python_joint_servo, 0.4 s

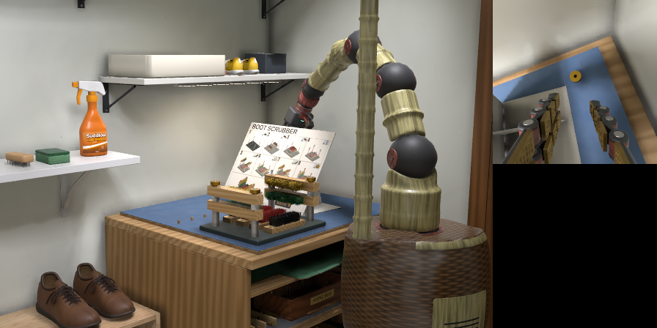R joints 7 29 24 62 25 43 -27, 851 -18 170, 41 24 -88, 14 -97 -20, 41. Torso joints 194. Base. Camera -1406 1107 541, 91 -39 -17, -40 -92 1
arm.servo_j([0.120, 0.513, 0.417, 1.088, 0.431, 0.755, -0.475])
arm.gripper.move(0.041)
torso.move(0.194)
base.move(0.000, 0.000, 0.000)

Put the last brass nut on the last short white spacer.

arm.servo_j([0.046, 0.872, 0.268, 0.775, 0.206, 0.941, -0.483])
